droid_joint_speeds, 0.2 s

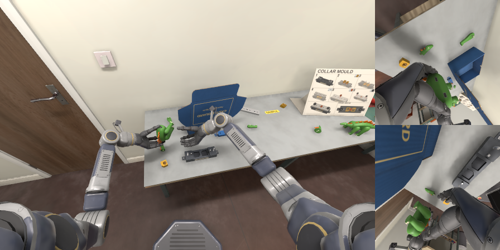R joints 25 43 -59 69 76 -69 110, 542 35 963, 2 99 -11, 9 -11 -99, 96, tips 15 -9 124, 21 103 125, 4 103 125, -12 104 122, -27 100 104. L joints 48 23 -41 79 68 -76 103, 552 148 963, 43 -90 6, -10 2 100, 94, tips 14 10 124, 20 -100 126, 4 -99 126, -13 -101 123, -28 -97 106. Torso joints 670. Base. Head 0 49. Camera 113 1 1528, 66 0 -75, 0 -100 0

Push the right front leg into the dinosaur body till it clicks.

[-0.22, -0.12, 0.09, -0.01, 0.01, 0.26, 0.41, 0.00, 0.000, 0.000, 0.000, 0.000, 0.000, 0.000, 0.000, 0.000, 0.000, 0.000, 0.000, 0.000, 0.000, 0.000, 0.000, 0.03, 0.02, 0.04, -0.06, 0.05, -0.06, 0.03, 0.18, 0.000, 0.000, 0.000, 0.000, 0.000, 0.000, 0.000, 0.000, 0.000, 0.000, 0.000, 0.000, 0.000, 0.000, 0.000, 0.000, 0.000, 0.000, 0.00, 0.00, 0.00]
